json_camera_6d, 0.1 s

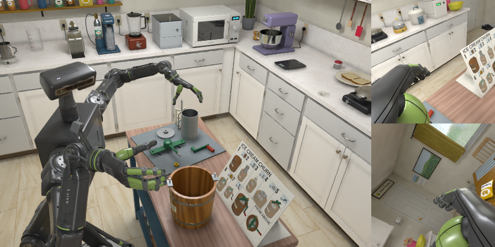R -72 84 781, 96 -24 12, 24 56 -79, 96, tips 15 -12 123, 21 106 124, 4 106 125, -13 107 122, -28 104 102. L 10 -108 1650, 9 99 9, -99 9 5, 96, tips 15 22 118, 21 -115 119, 4 -117 120, -13 -117 116, -28 -114 95. Base. Camera 1946, 1 -84 -54
{"right": {"position": [-0.072, 0.084, 0.781], "rotation": [-0.120, -0.794, -0.596, 0.241, 0.559, -0.793], "gripper": 0.096, "thumb": [0.015, -0.012, 0.123], "index": [0.021, 0.106, 0.124], "middle": [0.004, 0.106, 0.125], "ring": [-0.013, 0.107, 0.122], "little": [-0.028, 0.104, 0.102]}, "left": {"position": [0.010, -0.108, 1.650], "rotation": [-0.045, 0.090, -0.995, -0.995, 0.089, 0.053], "gripper": 0.096, "thumb": [0.015, 0.022, 0.118], "index": [0.021, -0.115, 0.119], "middle": [0.004, -0.117, 0.120], "ring": [-0.013, -0.117, 0.116], "little": [-0.028, -0.114, 0.095]}, "base": [0.000, 0.000, 0.000]}

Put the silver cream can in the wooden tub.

{"right": {"position": [-0.071, 0.084, 0.781], "rotation": [-0.121, -0.794, -0.596, 0.241, 0.559, -0.793], "gripper": 0.096, "thumb": [0.015, -0.012, 0.123], "index": [0.021, 0.106, 0.124], "middle": [0.004, 0.106, 0.125], "ring": [-0.013, 0.107, 0.122], "little": [-0.028, 0.104, 0.102]}, "left": {"position": [0.014, -0.111, 1.704], "rotation": [-0.063, 0.211, -0.975, -0.996, 0.052, 0.076], "gripper": 0.096, "thumb": [0.015, 0.023, 0.118], "index": [0.021, -0.116, 0.119], "middle": [0.004, -0.116, 0.120], "ring": [-0.013, -0.117, 0.116], "little": [-0.028, -0.115, 0.095]}, "base": [0.000, 0.000, 0.000]}
